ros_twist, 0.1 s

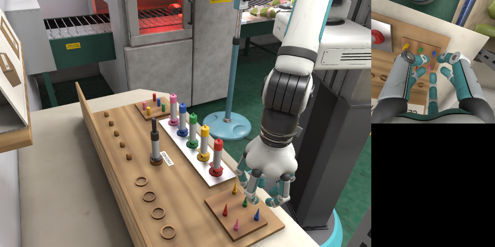R 348 470 117, 0 -1 -100, 25 97 -1, 36, tips 0 -26 146, 25 -8 147, 15 21 146, -15 21 146, -25 -8 146. Base. Camera 554 879 588, -7 -82 -56, -100 8 1

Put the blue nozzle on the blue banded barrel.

twist: {linear: {x: -0.003, y: 0.011, z: -0.056}, angular: {x: 0.00, y: 0.00, z: 0.00}}
gripper: {position: 0.036}
thumb: {thumb_x: 0.000, thumb_y: 0.000, thumb_z: 0.000}
index: {index_x: 0.000, index_y: 0.000, index_z: 0.000}
middle: {middle_x: 0.000, middle_y: 0.000, middle_z: 0.000}
ring: {ring_x: 0.000, ring_y: 0.000, ring_z: 0.000}
little: {little_x: 0.000, little_y: 0.000, little_z: 0.000}
cmd_vel: {linear: {x: 0.000, y: 0.000}, angular: {z: 0.00}}
